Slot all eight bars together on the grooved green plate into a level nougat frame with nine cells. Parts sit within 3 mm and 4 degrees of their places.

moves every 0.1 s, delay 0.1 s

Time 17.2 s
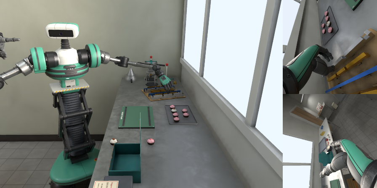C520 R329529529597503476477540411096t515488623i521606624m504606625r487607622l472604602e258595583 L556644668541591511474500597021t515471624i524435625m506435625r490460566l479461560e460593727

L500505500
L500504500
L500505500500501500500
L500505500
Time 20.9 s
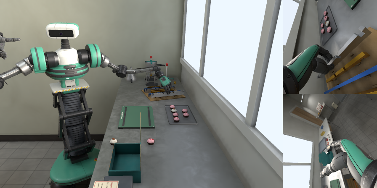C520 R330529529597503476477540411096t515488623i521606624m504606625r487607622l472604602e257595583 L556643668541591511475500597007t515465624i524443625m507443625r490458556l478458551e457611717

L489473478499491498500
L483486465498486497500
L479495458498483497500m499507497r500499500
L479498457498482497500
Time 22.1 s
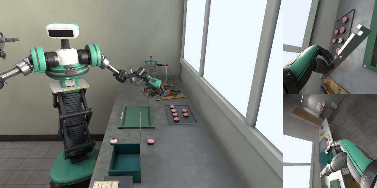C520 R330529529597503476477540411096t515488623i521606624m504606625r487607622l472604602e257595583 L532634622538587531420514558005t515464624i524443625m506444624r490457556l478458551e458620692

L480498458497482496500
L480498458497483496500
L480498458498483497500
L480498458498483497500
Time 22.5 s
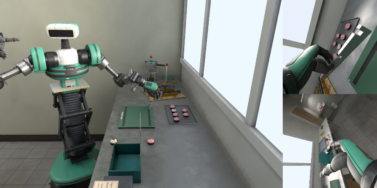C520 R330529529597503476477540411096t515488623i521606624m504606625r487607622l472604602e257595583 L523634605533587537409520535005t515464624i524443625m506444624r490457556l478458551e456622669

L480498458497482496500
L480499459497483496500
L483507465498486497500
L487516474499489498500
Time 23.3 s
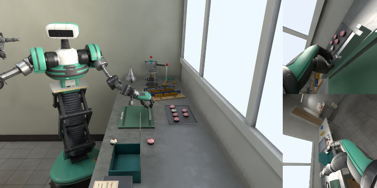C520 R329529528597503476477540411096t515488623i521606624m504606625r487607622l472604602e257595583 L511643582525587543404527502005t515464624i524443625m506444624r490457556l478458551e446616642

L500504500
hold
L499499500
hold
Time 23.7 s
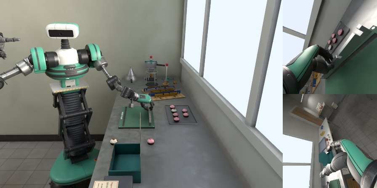C520 R329529529597503476477540411096t515488623i521606624m504606625r487607622l472604602e257595583 L512646582525587542404527502005t515464624i524443625m506444624r490457556l478458551e446617643

hold
hold
hold
L500498500
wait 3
L499498500501499499500t503481492i498512495m499506497
L498499500501499497500
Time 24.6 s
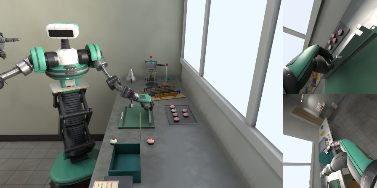C520 R330529529597503476477540411096t515488623i521606624m504606625r487607622l472604602e258595583 L512646582525587543404527502005t515464624i524443625m506444624r490457556l478458551e446617643

L497500500502500495500
L497500500502500494500
L498500500502500494500
L498500500502500495500
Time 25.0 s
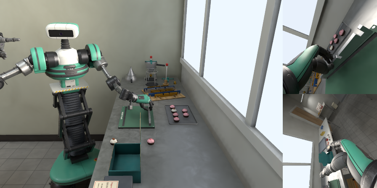C520 R330529529597503476477540411096t515488623i521606624m504606625r487607622l472604602e258595583 L511646582532583545406535503005t516464624i525443625m506444625r490457556l478458551e445617643

L498500500502500495500
L498500499502500495500
L498501499502500494500
L498501500502500494500
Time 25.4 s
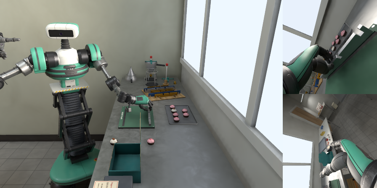C520 R330529529597503476477540411096t515488623i521606624m504606625r487607622l472604602e258595583 L510647582537580547409540504005t516464624i525443625m506444625r490457556l478458551e444618642

L498500500502500495500
L497500500502500495500
L498501500501500495500
L499503500
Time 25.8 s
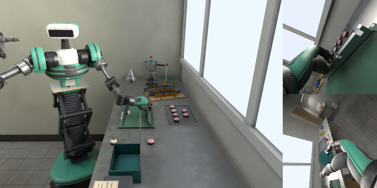C520 R330529529597503476477540411096t515488623i521606624m504606625r487607622l472604602e257595583 L510647582544575549412548505005t516464624i525443625m506444625r490457556l478458551e443618642

L500503499
hold
L499500498
L499499497
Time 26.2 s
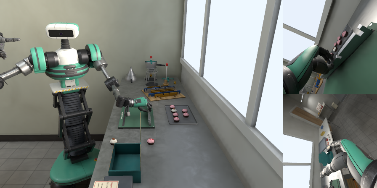C520 R330529529597503476477540411096t515488623i521606624m504606625r487607622l472604602e257595583 L510648582545575549413549505005t516464624i525443625m506444625r490457556l478458551e443618642

L499499498
L499500500499500500500
hold
L499500501498500500500
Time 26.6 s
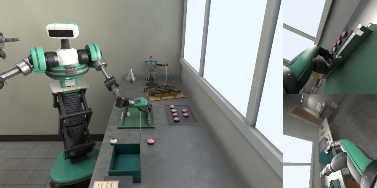C520 R330529529597503476477540411096t515488623i521606624m504606625r487607622l472604602e258595583 L510649581545575549413549505005t516464624i525443625m506444625r490457556l478458551e442618641

L499500501
L498500501
L497499501
L497499501500500501500
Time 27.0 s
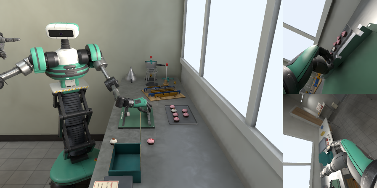C520 R330529529597503476477540411096t515488623i521606624m504606625r487607622l472604602e257595583 L509649582544576548413549504005t516464624i525443625m506444625r490457556l478458551e442619642

L499498501500500504500
L502498500500500509500
L505498500500500513500t501481493i496513495m500505498
L506499500500500513500
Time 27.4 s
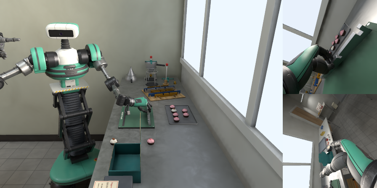C520 R330529529597503476477540411096t515488623i521606624m504606625r487607622l472604602e258595583 L509649582538579548409541504005t516464624i525443625m506444624r490457556l478458551e443618642

L505499500500500511500
L504498500500500509500
L502499500500500507500
L501499500
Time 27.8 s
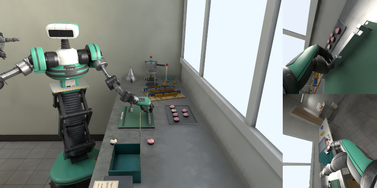C520 R330529529597503476477540411096t515488623i521606624m504606625r487607622l472604602e258595583 L511650582524584548403525504005t515463624i523442626m506444625r490457556l478458551e444615640

hold
hold
Lt501490497i499508498m500503499
Lt500499500i500501500m500501500
Lt500501500i500499500m500499500
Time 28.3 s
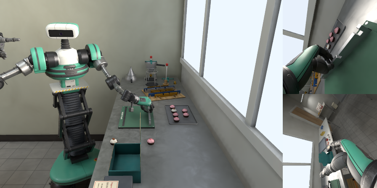C520 R329529529597503476477540411096t515488623i521606624m504606625r487607622l472604602e257595583 L511650582523584548403524504006t515464624i524442626m506444625r490457556l478458551e444615639

Lt500501500i499498500m500498500
Lt500501499i499498499m500497500
Lt500502499i500497499m500496500
Lt500505500i500496500m500494500r500501502l500501501
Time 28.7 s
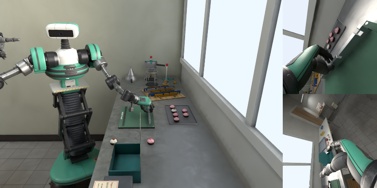C520 R329529529597503476477540411096t515488623i521606624m504606625r487607622l472604602e258595583 L511650582523584548403524504011t515466624i523439625m506441625r490457556l478458551e444615639

Li501497500r500500504l501502505
Lt500502501r500501504l500502504
Lr500502507l501502504
Ll501502503
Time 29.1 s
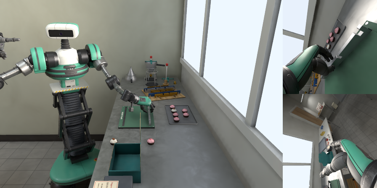C520 R329529529597503476477540411096t515488623i521606624m504606625r487607622l472604602e258595583 L511650582523584548403524504019t515470624i524436625m506437625r490459561l478460555e444615639

Lr500501504l501501503
Lr500500502
Ll500500501
L500498500l500500501
L500494500
L500487501l500499501
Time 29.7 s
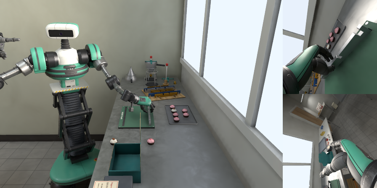C520 R329529529597503476477540411096t515488623i521606624m504606625r487607622l472604602e258595583 L511650582523584548403524504018t515470624i524436625m506437625r490460566l479462558e444615639

L500479501
L500473500
L500469500
L500469500
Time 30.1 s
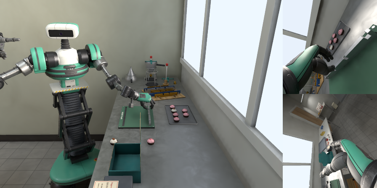C520 R329529529597503476477540411096t515488623i521606624m504606625r487607622l472604602e258595583 L511642582523584548403524504018t515470624i524436625m506437625r490460566l478461559e446614640

L500474500
L500483500
L500492500
hold
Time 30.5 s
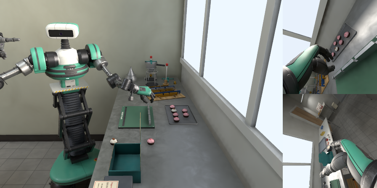C520 R329529529597503476477540411096t515488623i521606624m504606625r487607622l472604602e258595583 L511631582523584548403524504018t515470624i524436625m506437625r490460566l478461559e447611639

hold
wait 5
B498502502
B489507509
L500500501 B477513520
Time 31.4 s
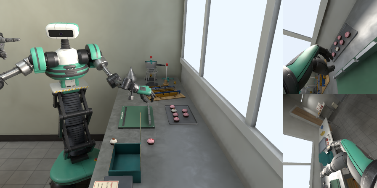C520 R331530529597503477478540411096t515488623i521606624m504606625r487607622l472604602e259595584 L512631584523584549403524503018t515470624i524436625m506437625r490460566l478461559e448611642

B467519530
B461523535
B459524535
B464521532
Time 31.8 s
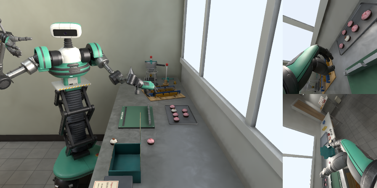C520 R342529545599503485485539409096t515488623i521606624m504606625r487607622l472604602e264595590 L518631614519584550403524495018t515470624i524436625m506437625r490460566l478461559e449611661

B473516525
B485509514
hold
hold
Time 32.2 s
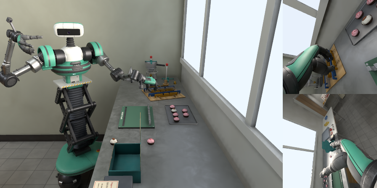C520 R350528557600503491491539408096t515488623i521606624m504606625r487607622l472604602e270595598 L521630637516585551404524489018t515470624i524436625m506437625r490460566l478461559e449611682

hold
hold
hold
hold
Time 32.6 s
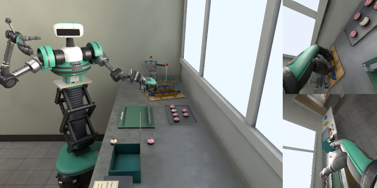C520 R350529555600503491491540409096t515488623i521606624m504606625r487607622l472604602e270595598 L521631635516584551404524489018t515470624i524436625m506437625r490460566l478461559e449611682

hold
hold
hold
hold
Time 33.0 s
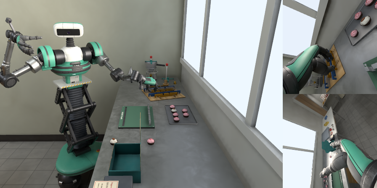C520 R350529555600503491491540409096t515488623i521606624m504606625r487607622l472604602e270595598 L521631635516584551404524489018t515470624i524436625m506437625r490460566l478461559e449611682

L501500505499502501500
L502500509499505501500
L504501515499508502500
L505501519498510503500
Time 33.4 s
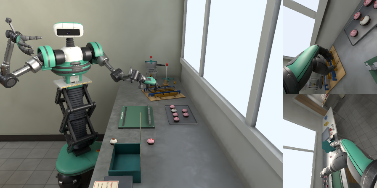C520 R350529555600503491491540409096t515488623i521606624m504606625r487607622l472604602e270595598 L522631639518585549403523496018t515470624i524436625m506437625r490460566l478461559e450614687

L506501525497513504500
L508501530496516504500
L509501533496517504500
L509501534497518505500
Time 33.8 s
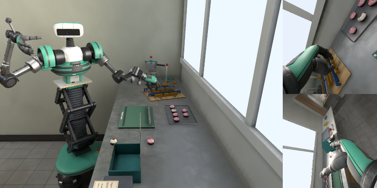C520 R350529555600503491491540409096t515488623i521606624m504606625r487607622l472604602e270595598 L526631650523589540403518516018t515470624i524436625m506437625r490460566l478461559e452621705

L508501534497518505500
L509501534496518505500
L509501534496518505500
L509501534496518505500
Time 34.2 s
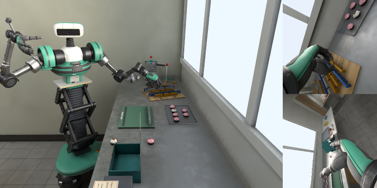C520 R350529555600503491491540409096t515488623i521606624m504606625r487607622l472604602e270595598 L530632664526592529410512541018t515470624i524436625m506437625r490460566l478461559e451624724

L510501534496518505500
L510501534496518505500
L510501534496518505500
L509502534496518505500
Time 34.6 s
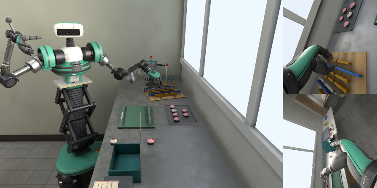C520 R350529555600503491491540409096t515488623i521606624m504606625r487607622l472604602e270595598 L534632676526595519421510561018t515470624i524436625m506437625r490460566l478461559e449623736

L510502534496518505500
L510502534496518505500
L510501534496518505500
L510501534496518505500
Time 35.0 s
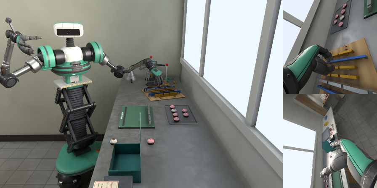C520 R350529555600503491491540409096t515488623i521606624m504606625r487607622l472604602e270595598 L539633692522597505442509581018t515470624i524436625m506437625r490460566l478461559e449619747

L510501534496518504500
L510501533496518504500
L510502531496517504500
L509506529497515504500
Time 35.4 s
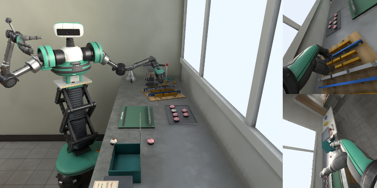C520 R350529555600503491491540409096t515488623i521606624m504606625r487607622l472604602e270595598 L544634706516599494464511593018t515470624i524436625m506437625r490460566l478461559e453613749

L507515521498511503500
L504521513499507502500
L501519506500504501500
L501513503
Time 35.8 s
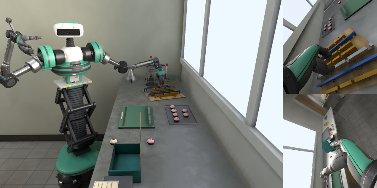C520 R350529555600503491491540409096t515488623i521606624m504606625r487607622l472604602e270595598 L546641712511599490475513596018t515470624i524436625m506437625r490460566l478461559e456610748

L500507501
hold
hold
hold
L500501499
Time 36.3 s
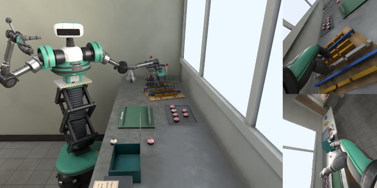C520 R350529555600503491491540409096t515488623i521606624m504606625r487607622l472604602e270595598 L546643712512599490475512596018t515470624i524436625m506437625r490460566l478461559e456610748

L500503499
L500505499
L499505499
L499505498
